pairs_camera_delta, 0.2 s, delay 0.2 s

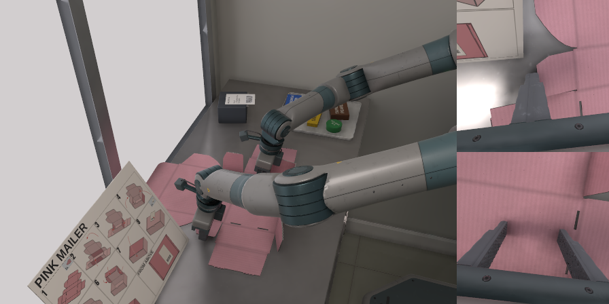R 98 114 1537, -15 74 65, 29 -60 75, 86. L -72 240 1369, -12 64 76, 27 -71 65, 0. Base. Camera 1051, -4 -79 -61

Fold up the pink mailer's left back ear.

R: position x=+0 y=+17 z=+12 rotation rx=-0.1 ry=-0.2 rz=+0.1 | L: position x=+4 y=-34 z=+1 rotation rx=+15.5 ry=+2.7 rz=-3.7 grip=+1 | base forward=+0 left=+0 turn_left=+0.0
